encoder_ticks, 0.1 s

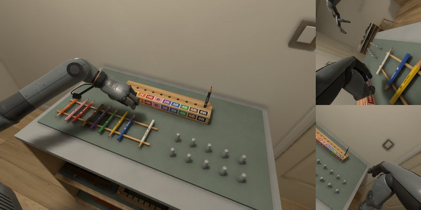R joints 51 92 -31 119 92 -66 22, 565 -279 332, 0 1 -100, 92 38 0, 96, tips 17 -13 122, 29 106 123, 6 107 125, -18 107 121. L joints -6 43 5 124 78 -65 -66, 510 260 103, 47 -11 -88, -21 95 -23, 20, tips 17 -29 124, 25 -65 124, 6 -65 125, -13 -40 67. Torso joints 643. Base. Camera 209 -131 562, 56 46 -69, 66 -75 4
2626,3097,1692,3396,3094,1296,2297,96,17,-13,122,29,106,123,6,107,125,-18,107,121,1980,2533,2110,3460,2939,1308,1301,20,17,-29,124,25,-65,124,6,-65,125,-13,-40,67,643,0,0,2048

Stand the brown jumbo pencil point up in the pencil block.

2626,3096,1691,3396,3093,1295,2297,96,17,-13,122,29,106,124,6,107,125,-18,107,121,1897,2547,2204,3461,3034,1257,1282,21,17,-29,124,25,-66,125,6,-66,125,-13,-41,66,643,0,0,2048
